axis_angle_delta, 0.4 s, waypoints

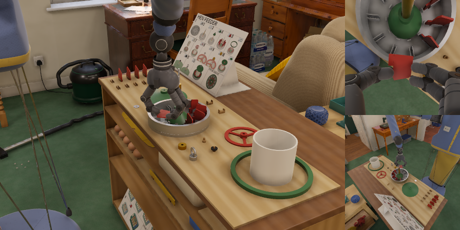R 550 -342 92, 3 2 -100, 63 -78 0, 32, tips 0 -29 159, 15 26 160, -15 25 160. Base. Camera 66 -1439 706, 38 81 -46, 90 -43 -1

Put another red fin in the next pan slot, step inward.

position: -0.2 -0.1 -3.0; rotation: 0.74 -0.67 0.07 1.0; gripper: 1.7; thumb: 0.0 0.4 -0.1; index: 0.0 -0.2 -0.1; middle: 0.0 -0.3 -0.1
base: 0.0 0.0 0.0
